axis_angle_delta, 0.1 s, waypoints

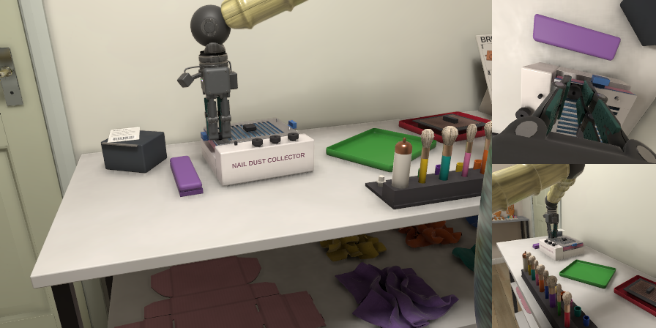R 797 103 106, 0 0 -100, 96 -29 0, 22. Base. Camera -53 512 387, 81 -46 -37, -50 -86 -4

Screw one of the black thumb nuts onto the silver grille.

position: 0.0 0.0 0.0; rotation: 0.00 0.00 -1.00 18.5; gripper: 1.9
base: 0.0 0.0 -0.1
